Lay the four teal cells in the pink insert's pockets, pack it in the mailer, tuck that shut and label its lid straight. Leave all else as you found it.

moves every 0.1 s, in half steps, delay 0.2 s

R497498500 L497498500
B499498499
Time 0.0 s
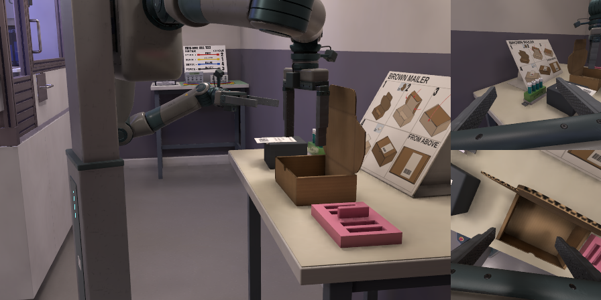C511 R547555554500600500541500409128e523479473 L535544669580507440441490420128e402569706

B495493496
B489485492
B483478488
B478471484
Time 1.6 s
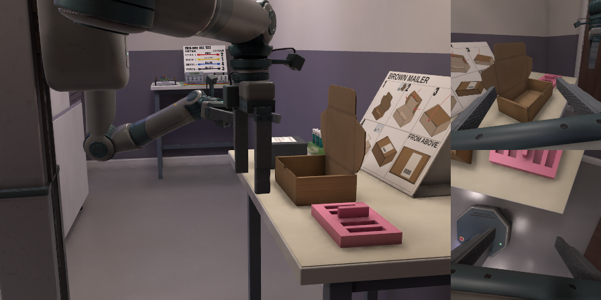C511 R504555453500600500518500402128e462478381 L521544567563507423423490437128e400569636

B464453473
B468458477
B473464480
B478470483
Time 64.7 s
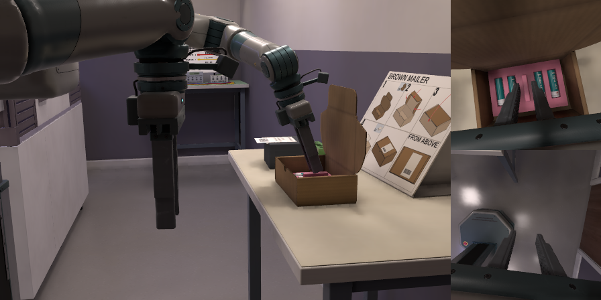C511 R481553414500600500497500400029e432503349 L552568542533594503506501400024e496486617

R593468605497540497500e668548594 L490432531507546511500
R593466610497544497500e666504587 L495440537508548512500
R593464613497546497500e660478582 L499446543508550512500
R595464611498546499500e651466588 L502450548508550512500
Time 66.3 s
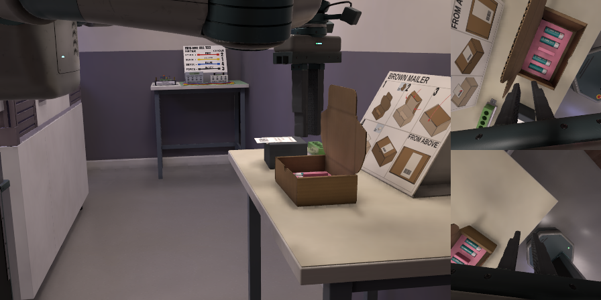C511 R540536479500600496418498443024e508479406 L555538569509600498417507445024e488463631

R600470608501546496500 L530484527510550510500
R600470608500546497500 L530490520510548510500
R599472607500546497500 L530496514508544509500
R584488593500540497500 L524498509506534508500
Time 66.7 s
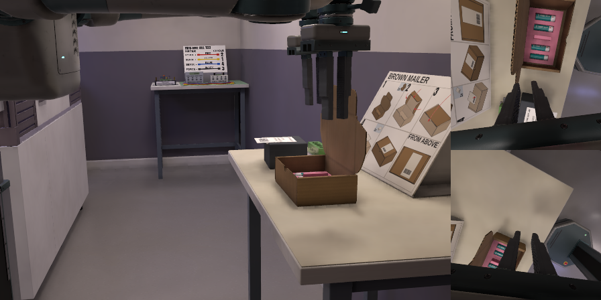C511 R558530497500600495405498468024e515473428 L559534575502600502404503472024e491462627

R566512575501532496500 L517498504505524504500
R542530547501520496500 L509498502503514503500
R521536525
R506530508
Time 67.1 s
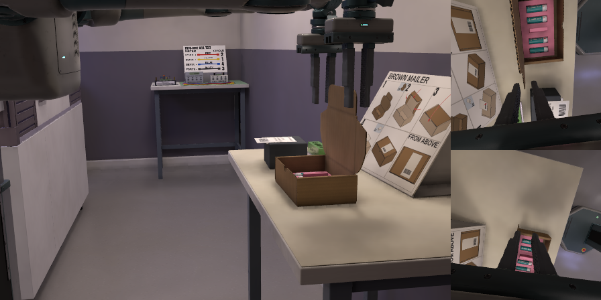C511 R569529510499600494401499485024e517471447 L563534577499600504401500486024e493462623

hold
R498508499
hold
hold
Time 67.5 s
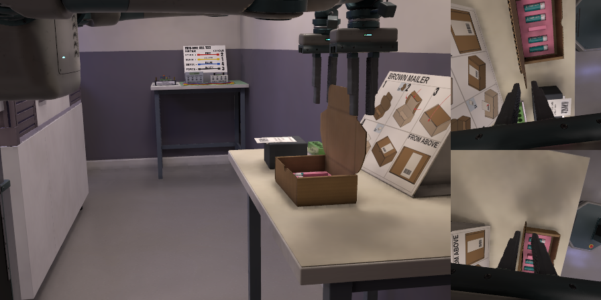C511 R571534512500600494401500488024e516473449 L563534576499600505401500489024e494462623

hold
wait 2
R495498496
R494496495 L497498495
hold
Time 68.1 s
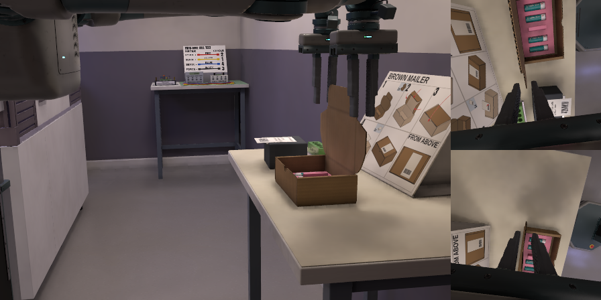C511 R571534512501600495401500488024e516473449 L563534577499600505401500488024e494462623

hold
L497496495
hold
hold
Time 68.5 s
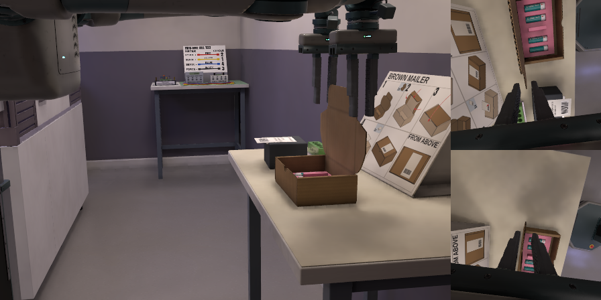C511 R570534511501600495401500488024e517473448 L563534576499600505401500488024e494462623

hold
R497504497 L498504499
R497512497 L498510499
R498526496 L497526500
R499538494 L497538500
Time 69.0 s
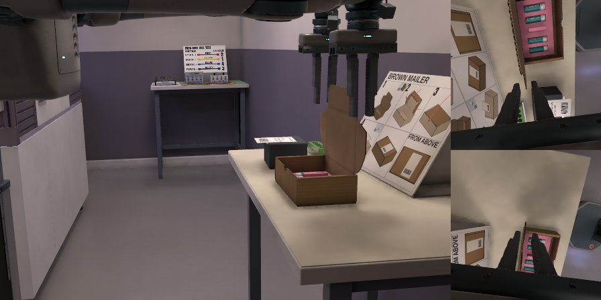C511 R570534511501600495401500488024e516474448 L563535576499600505401500489024e494462622

R502548494 L497548500
R502550494 L499550502
R501542496 L499540502
R498532496 L497528500
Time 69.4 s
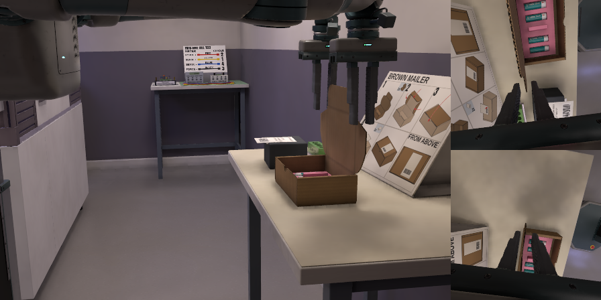C511 R571540511500600495401500488024e516477448 L563540576499600505401500488024e494465622

L496516499
hold
hold
R497500497500500500476 L498498499500500500476
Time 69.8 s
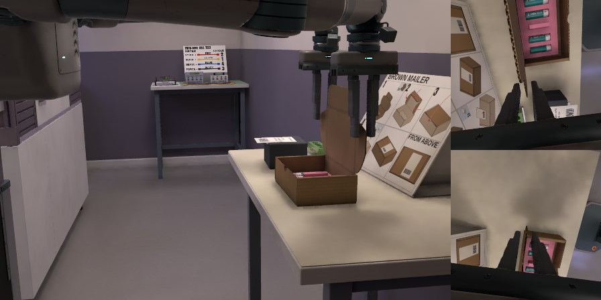C511 R571545511500600495401500488024e516479448 L563545577499600505401500489024e494467622

L498498499
R498498499
hold
hold
